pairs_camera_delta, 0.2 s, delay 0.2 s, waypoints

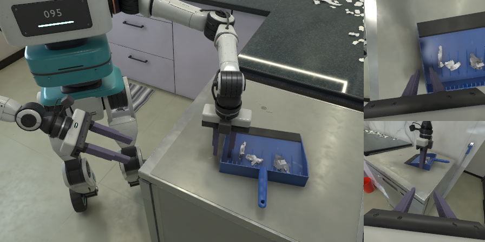R -159 81 849, 86 36 37, 3 69 -72, 62. L 125 94 915, 2 72 69, 97 15 -18, 32. Camera 728, -2 -72 -69

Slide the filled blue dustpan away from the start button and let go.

R: position x=+0 y=+0 z=+0 rotation rx=+0.0 ry=+0.1 rz=+0.1 | L: position x=-2 y=-40 z=-35 rotation rx=-0.6 ry=+0.1 rz=+0.1 grip=+2
